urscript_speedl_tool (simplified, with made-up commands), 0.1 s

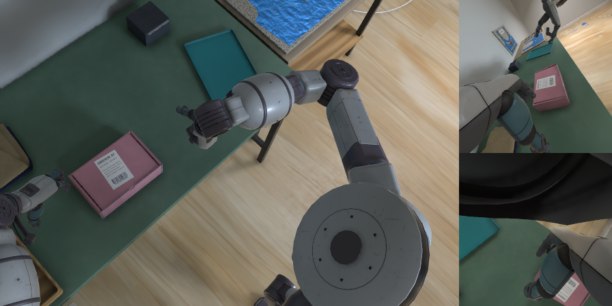R 18 1290 650, -56 58 59, 40 82 -42, 49, tips 21 11 153, 21 105 155, 9 55 93. L -353 1305 383, -1 100 1, -46 1 -89, 106, tips 21 5 153, 30 -121 155, 5 -121 154. Base. Camera 1509, 11 91 39, 99 -11 0

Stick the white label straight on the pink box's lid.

right: speedl(in_tool([0.000, 0.000, 0.000, 0.00, 0.00, 0.00]), a=5)
right: rq_move(151)
right: set_thumb([0.000, 0.000, 0.000])
right: set_index([0.000, 0.000, 0.000])
right: set_middle([0.000, 0.000, 0.000])
left: speedl(in_tool([-0.006, 0.021, 0.002, 0.00, 0.00, 0.00]), a=5)
left: rq_move(18)
left: set_thumb([0.000, 0.000, 0.000])
left: set_index([0.000, 0.000, 0.000])
left: set_middle([0.000, 0.000, 0.000])
set_base([0.000, 0.000, 0.00])
